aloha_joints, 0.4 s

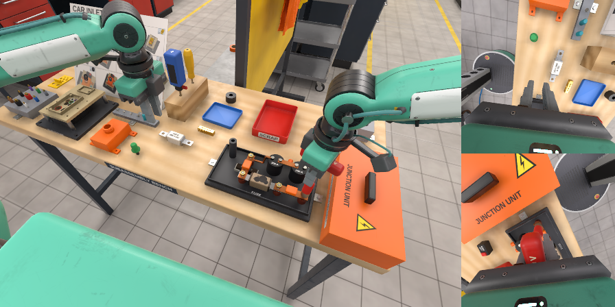R joints 118 23 -118 119 -73 65 19, 454 -57 126, 0 0 -100, -92 40 0, 21. L joints 96 70 -88 119 96 -96 -44, 483 354 170, 0 0 -100, 100 -6 0, 18. Torso joints 660. Base. Camera 128 26 546, 60 21 -77, 32 -95 0
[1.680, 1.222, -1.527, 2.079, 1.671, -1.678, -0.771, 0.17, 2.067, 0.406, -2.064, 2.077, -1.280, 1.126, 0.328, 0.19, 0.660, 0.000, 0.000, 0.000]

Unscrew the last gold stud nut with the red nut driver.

[1.680, 1.222, -1.527, 2.080, 1.672, -1.679, -0.771, 0.17, 1.989, 0.445, -1.974, 2.086, -1.332, 1.205, -0.611, 0.00, 0.660, 0.000, 0.000, 0.000]
